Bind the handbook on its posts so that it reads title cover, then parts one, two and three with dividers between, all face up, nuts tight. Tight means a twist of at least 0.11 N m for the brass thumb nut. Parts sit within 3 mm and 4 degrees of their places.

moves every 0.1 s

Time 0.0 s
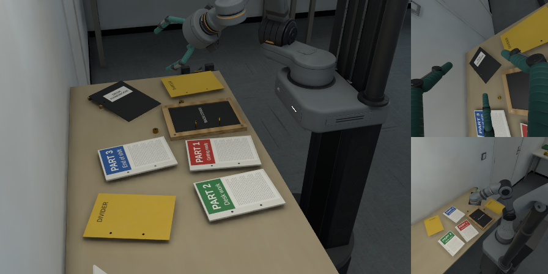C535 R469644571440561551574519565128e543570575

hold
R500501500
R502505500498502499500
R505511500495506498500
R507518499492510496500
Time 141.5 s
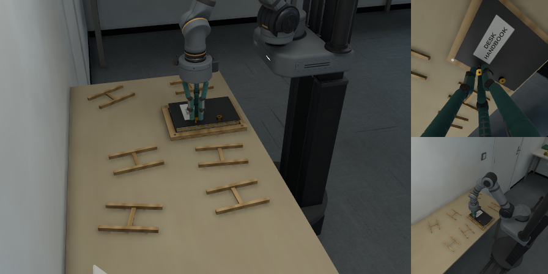C535 R489689545500600500504500600016e517566562

R498504501
R500504500
R501504500
R500504500
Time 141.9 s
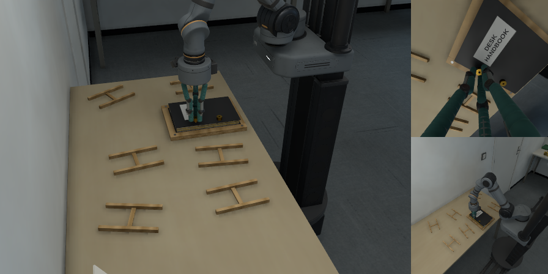C535 R489691546500600500504500600016e515567562

R500503500
R500503500
hold
R500501500
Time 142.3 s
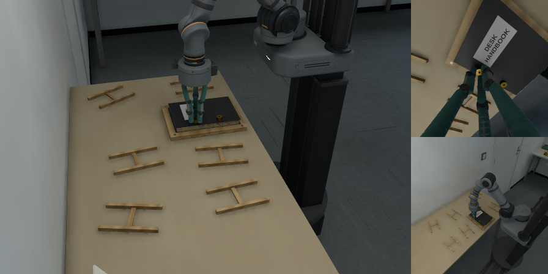C535 R489692546500600500504500600016e515567562

hold
hold
R500501500500524500506
R500501500500548501500
R500501500500556501500e508504499
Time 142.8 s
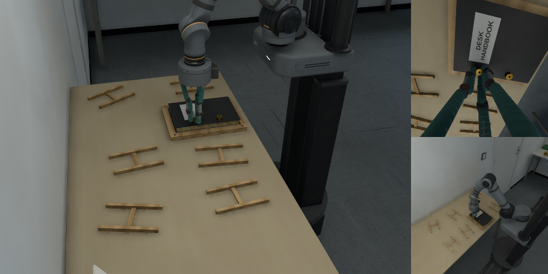C535 R489692546499600500548500588016e516568561

R500501500500556500500
R500501500499557500500
R500501500499556500500
R500501500500556500500
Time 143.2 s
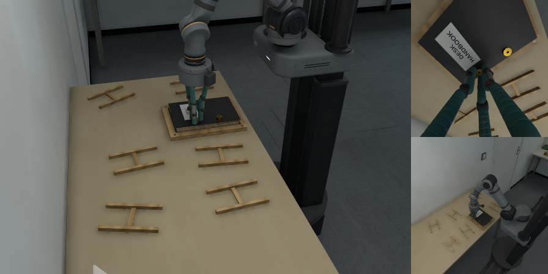C535 R489692546500600500598500521016e518569562

R500501500500556500500
R500501500500557500500
R499501500500557500500e507504500
R499501500500556500500
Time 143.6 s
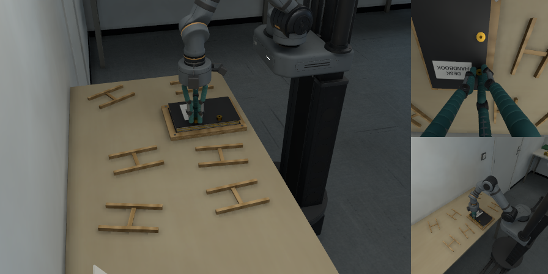C535 R489692546500600500579500439016e520570561

R500501500500556501500
R499501500500556501500
R499501500500556501500
R499501500500556501500
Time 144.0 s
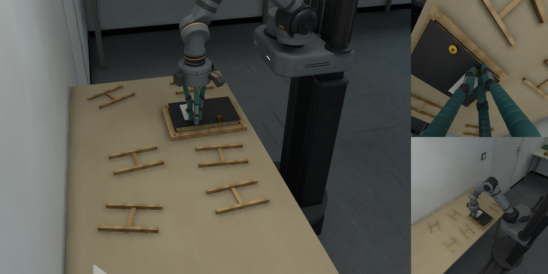C535 R489692546500600501506501400016e522572561

R500501500499556501500
R500501500499556501500
R500501501500557500500
R500501501500556500500e506507501
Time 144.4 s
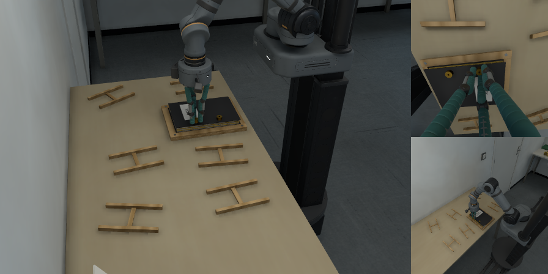C535 R489692546500600500428500431016e523573561

R500501501500556500500
R500501500500556501500
R500501500500557500500
R500501500500557500500
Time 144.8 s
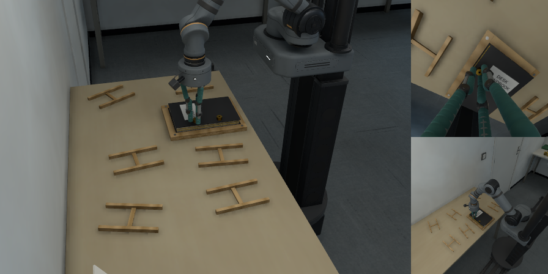C535 R489692546500600500400500509016e525574562

R500501500500556500500
R500501500500556500500
R500501500500548500510
R500501500500508500508
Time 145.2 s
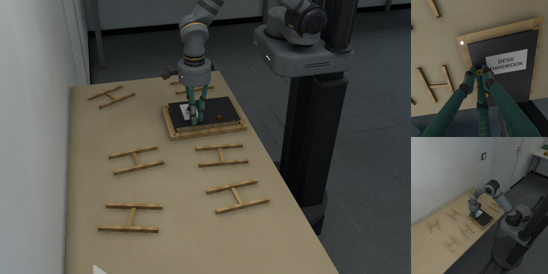C535 R489693546500600500431500572020e526575562

R500500500500464500500
R500499500500444500500
R500499500500441500500e500498500
R500499500500441500500
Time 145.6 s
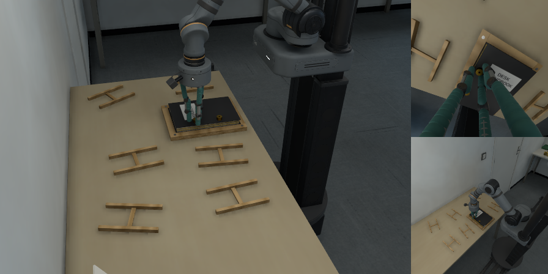C535 R489692546500600500400500499024e525574562

R500499500500442500500
R499500500500441500500
R500500500500441500500
R501499500500441500500
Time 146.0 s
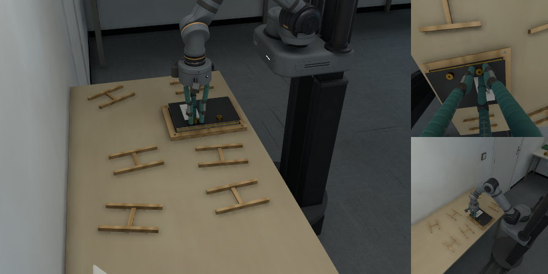C535 R489692546499600500439500421024e524573562

R500499500500441500500
R500500500501442499500
R500500500500442499500e499499501
R500500500500442499500
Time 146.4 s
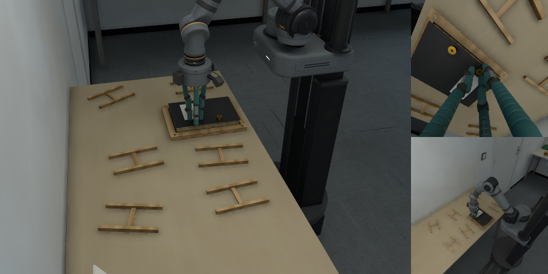C535 R489692546500600500523500403024e522572562

R500499500500442500500
R499500500500441500500
R500501500500441499500
R500500500500442499500
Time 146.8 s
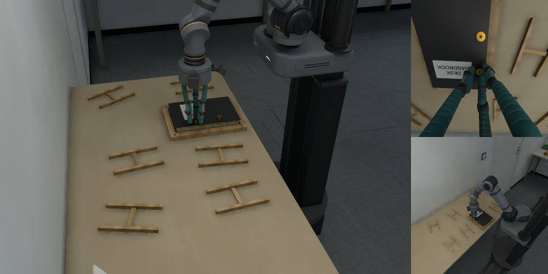C535 R489692546500600500590500457024e520570561

R500500500500442500500
R500500500500441500500
R500500500500442500500
R500500500500442500500
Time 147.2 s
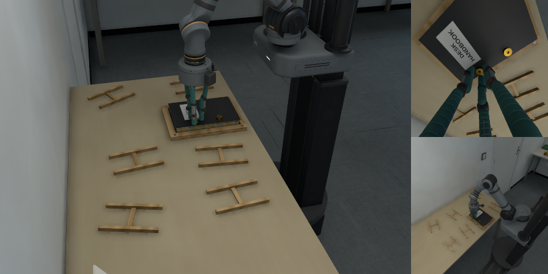C535 R489692546499600500590501544024e518569562

R500500501501442499500e498498500
R500500501501442499500
R501500500500441500500
R500500500500441500500
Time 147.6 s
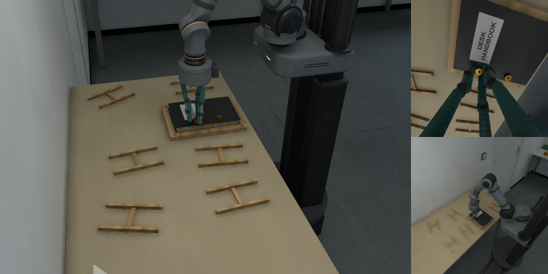C535 R489692546499600500522500598024e516568562

R499500500500445500489
R500500500500466499500
R500500500500488500500
hold
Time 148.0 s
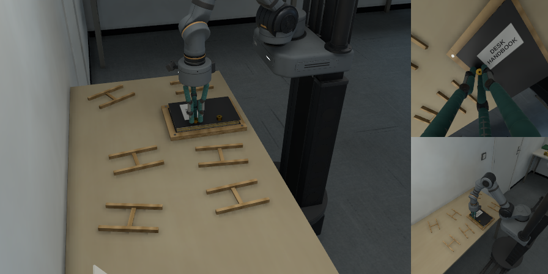C535 R489692546499600500479500598017e515567562

hold
hold
R500500500500501499495
hold
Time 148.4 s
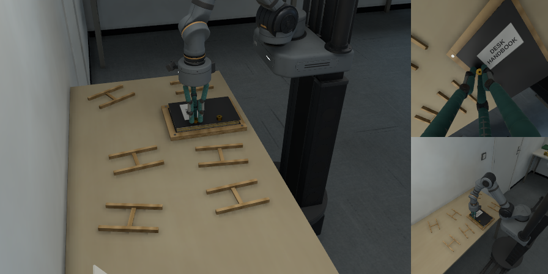C535 R489692546500600500480500598016e514567562

R500500500500500500500
hold
hold
R500500501500525500500
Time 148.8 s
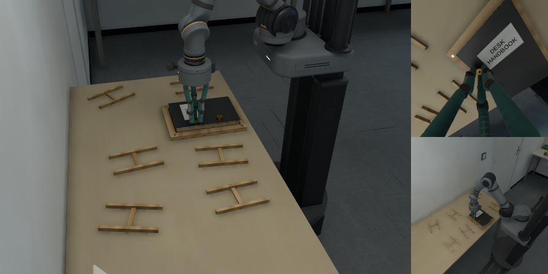C535 R489692546500600500485500599016e514567562

R500500500500550500500
R500500500500557500500e508504499
R500500500500558500500
R500500500500559501500
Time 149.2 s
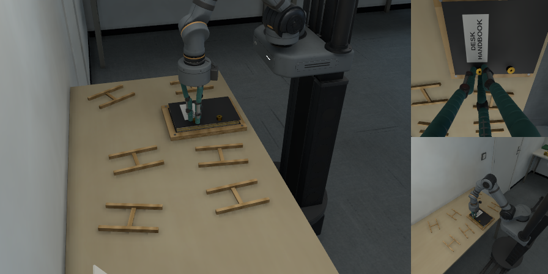C535 R489692546500600500566500575016e517568562

R500500500500558501500
R500500500500559500500
R500500500500559500500
R500501500499558500500
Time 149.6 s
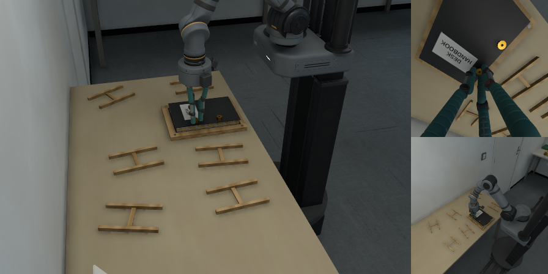C535 R489692546500600500600500495016e519569561

R500501500499559500500
R500501500500558500500
R500501500500558500500e506505500
R500500500500559501500
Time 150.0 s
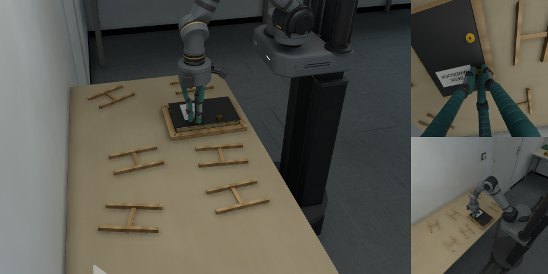C535 R489692546500600500559500419016e521571561

R500500500500558501500
R500500500500559500500
R500500500500559500500
R500500500500558501500
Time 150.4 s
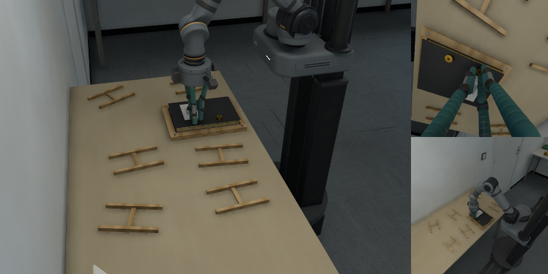C535 R489692546500600500473501404016e522572561

R500500500500558501500
R499500500500558501500
R499500500500558501500e507504501
R499500500500558501500
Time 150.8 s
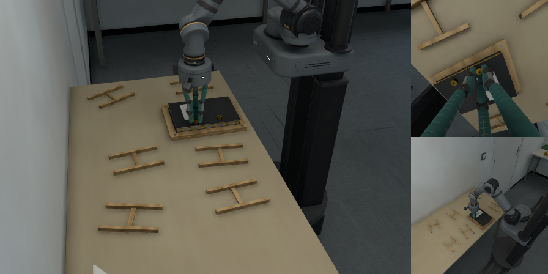C535 R489692546500600500408500461016e524573562

R499500500500558501500
R499500500500559501500
R499500500500559501500
R499500500500558500500
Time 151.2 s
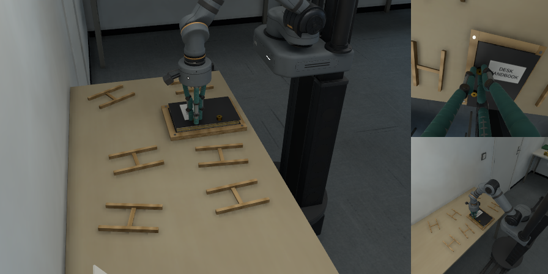C535 R489692546500600500412500547016e525574562

R500500500500550500510
R500500500500509500508
R500500500500465500500e501500500
R500500500500444500500
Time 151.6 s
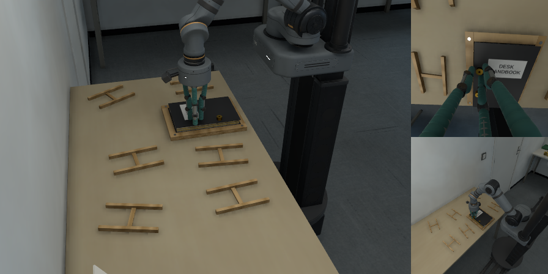C535 R489692546500600500409500541024e526575562

R500500500500441500500
R500500500500442500500
R500500500500441500500
R500500500500441500500
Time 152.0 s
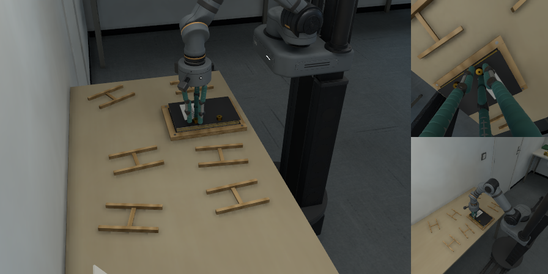C535 R489692546499600500411499454024e524573562

R500500500500442500500
R500500500500442499500e497499500
R500500500501442499500
R501500500500441500500
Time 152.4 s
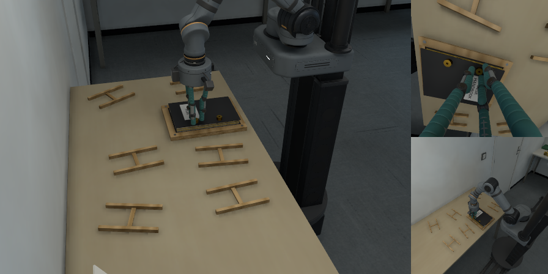C535 R489692546499600501480500402024e523572561

R500501500500441500500
R500500501500442499500
R500500500500442499500
R500500500500441500500
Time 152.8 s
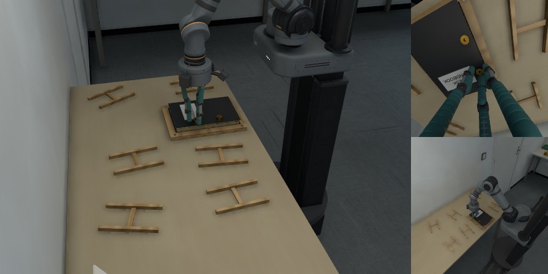C535 R489692546499600500564501423024e521571561

R500500500500442500500e498499500
R500500500500442499500
R500500500500442499500
R499500500500442500500
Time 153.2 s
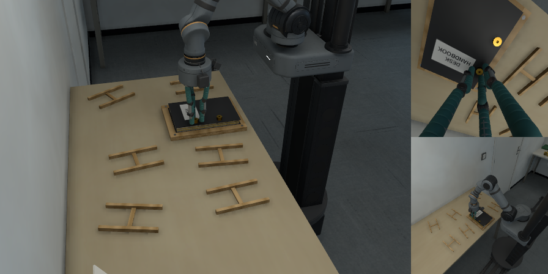C535 R489692546500600500600500502024e519570561

R500500500500442500500
R501500500500441500500
R500500500500441500500
R500500500501442500500e497499499
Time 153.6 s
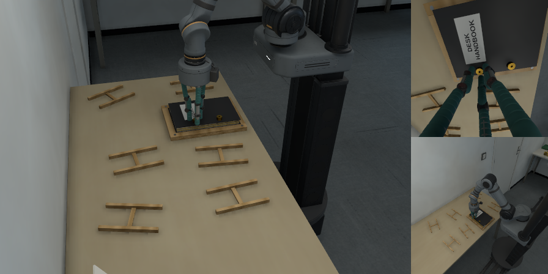C535 R489692546499600500561500580024e517568562

R500500500501442500500
R500500500500442499500
R500500500500446499489
R500501500500466500500
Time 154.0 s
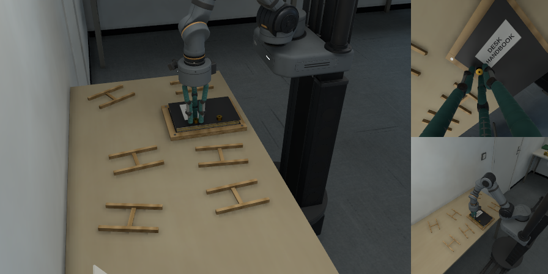C535 R489692546500600500484500599021e515567562

R500500500500487500500
hold
hold
hold
R500499500500500500495
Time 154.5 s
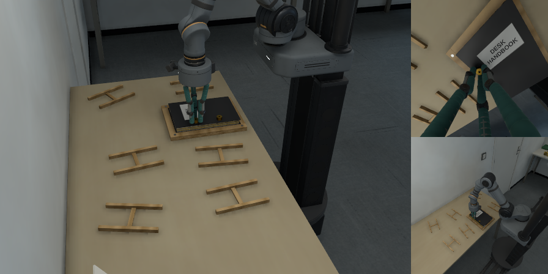C535 R489692546500600500478500598016e514567562

R500499500500514500500
R500500500500538500500e507501500
R500500500500553501500
R500500500500558501500
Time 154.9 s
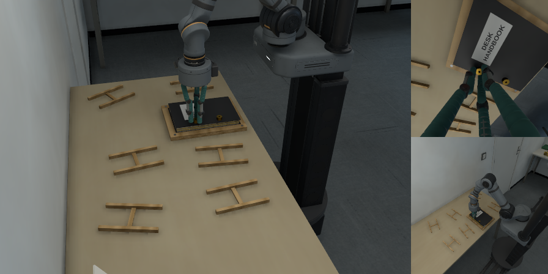C535 R489692546500600500527500596016e516568561

R500500500500558500500
R500500500500558500500
R500500500499559500500
R500500501499558500500
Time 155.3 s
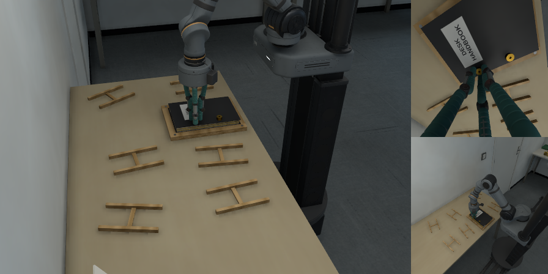C535 R489692546500600500592500539016e518569561

R500500501500558500500e507505500
R500500500500558500500
R500500500500559501500
R500500500500559500500
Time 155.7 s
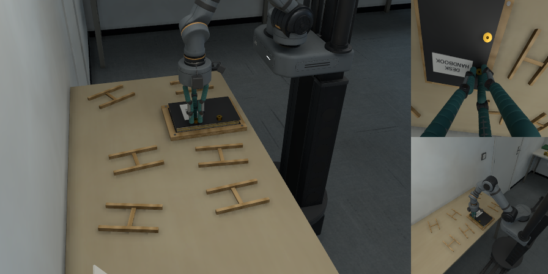C535 R489692546499600500588501453016e520570561

R500500500500558500500
R500500500500558500500
R500500500500559501500
R500500500500559501500
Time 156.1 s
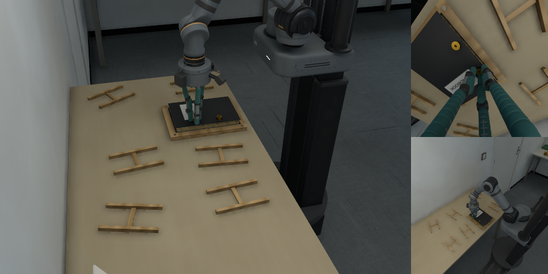C535 R489692546500600500518501402016e522572561

R500500500500558501500
R500500500499558500500e508504503
R500500500499558501500
R500500500500558501500
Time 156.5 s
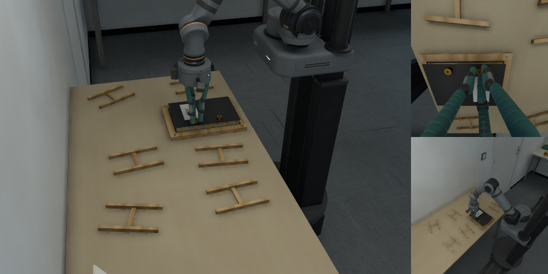C535 R489692546500600500435500424016e524573562

R500500500500559500500
R500500500500559500500
R500499500500558500500
R500499500500558500500
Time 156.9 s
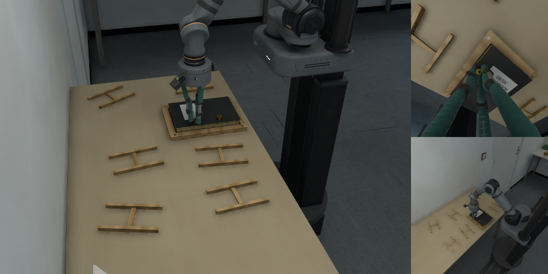C535 R489692546500600500400500504016e525574562

R500499500500558500500
R500499500500558500500
R500499500500532500510
R499499500500485500508
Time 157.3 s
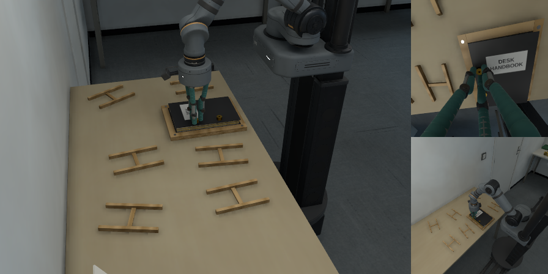C535 R489692546500600500428500570018e526575562

R499500500500452500500e500500500
R500501500501442500500
R501500499500441500500
R500500500500441500500
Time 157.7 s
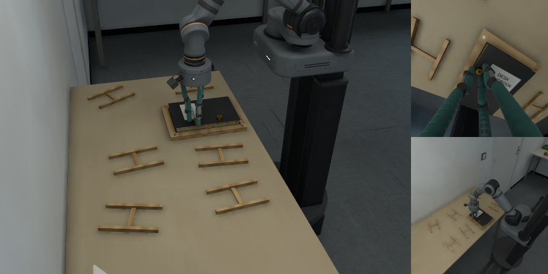C535 R489692546500600500400500496024e525574562

R500500500500442500500
R500500500500442499500
R500500500500442499500
R500500500500441500500
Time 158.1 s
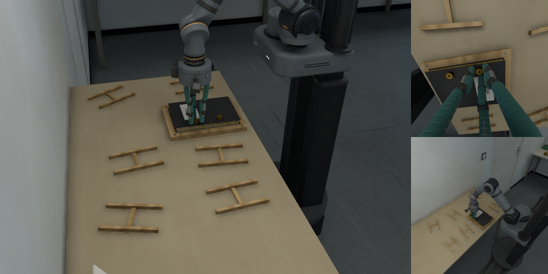C535 R489692546500600500440500420024e523573561

R500500500500442500500e499499500
R500500500500441499500
R501500500500441499500
R500500500500442500500
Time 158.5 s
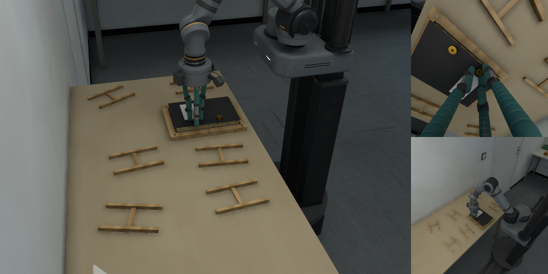C535 R489692546500600500525500403024e522572561

R499500500500442500500
R500500500500441499500
R500500500500442499500
R500500500500442500500e498499500
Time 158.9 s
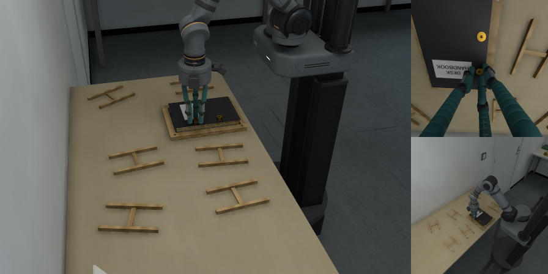C535 R489692546500600500591500459024e520570561

R500500500500441500500
R501500500500442500500
R500500501500442500500
R499500501501441500500
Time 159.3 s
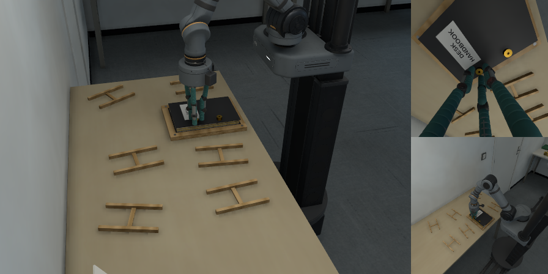C535 R489692546499600500589501546024e518569562

R500500500501442499500
R500500499500442499500
R500501500500441500500e497499500
R500500501500441500500
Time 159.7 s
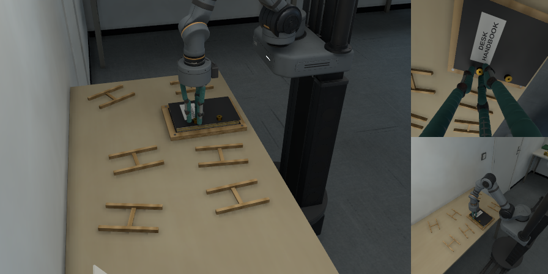C535 R488692546499600500519500598024e516568561

R501500500500455500489
R500500500500478500500
hold
hold
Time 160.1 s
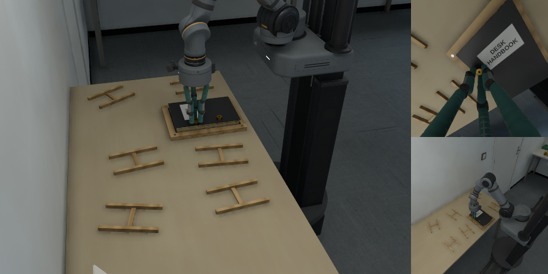C535 R489692546499600500478500597017e515567562

hold
hold
R500500500500500500495
hold
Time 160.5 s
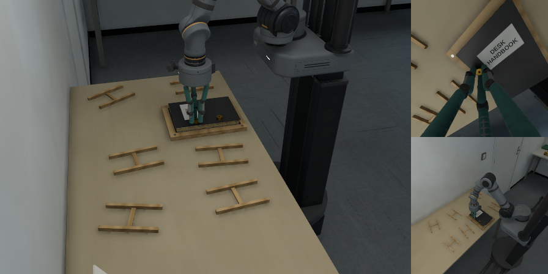C535 R489692546499600500478500598016e515567562

hold
R500500500500525500500
R500500500500550500500
R500500500500558500500
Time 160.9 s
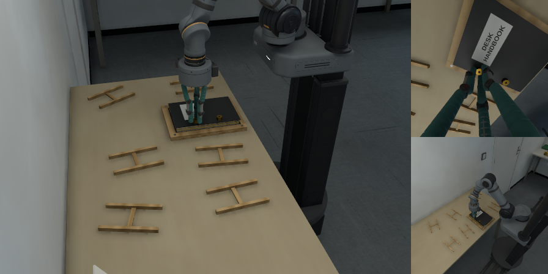C535 R489692546500600500526500597016e515568561

R500500500499558500500e506505500
R500500500499559500500
R500500500500558500500
R499500500500558500500
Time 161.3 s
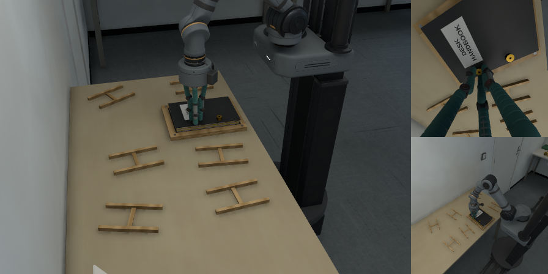C535 R489692546500600500592500540016e518569561

R499500500500558500500
R499500500500559501500
R499500500500558501500
R500500500500558500500
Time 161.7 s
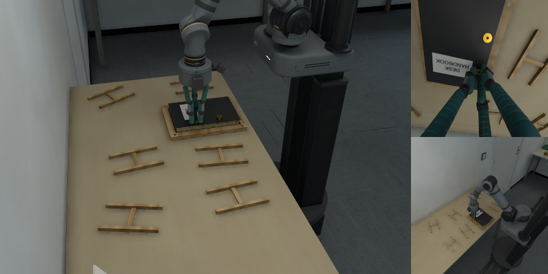C535 R489692546500600500589500454016e520570561

R500500500500559500500e508503501
R500500500500559501500
R500500501500559501500
R500500501499559501500
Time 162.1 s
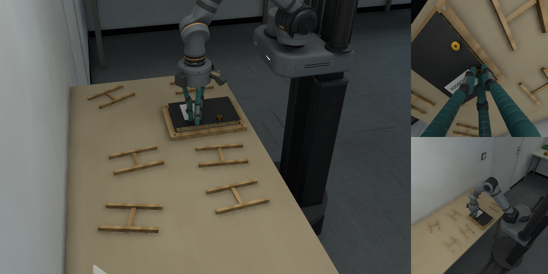C535 R489692546500600500518500402016e522572561

R500500501499558500500
R500500500500558500500
R500500500500559500500
R500500500500559500500
